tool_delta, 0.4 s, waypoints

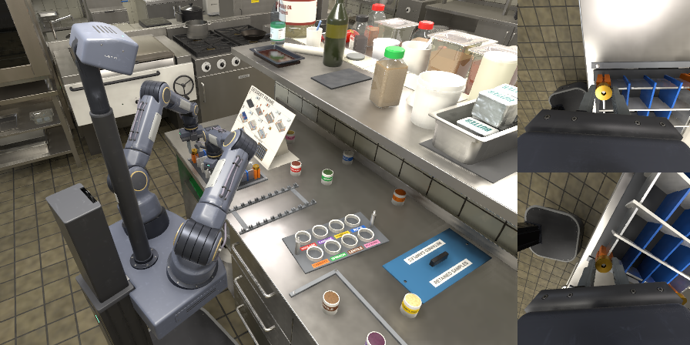R -191 933 1241, 0 100 0, 43 0 90, 29. L -326 933 1475, 0 100 1, 91 0 41, 29. Base. Camera 1009, 0 59 81, 100 0 0

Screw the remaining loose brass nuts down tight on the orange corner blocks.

R500500500500500607495 L499499499500499608495 B500500500
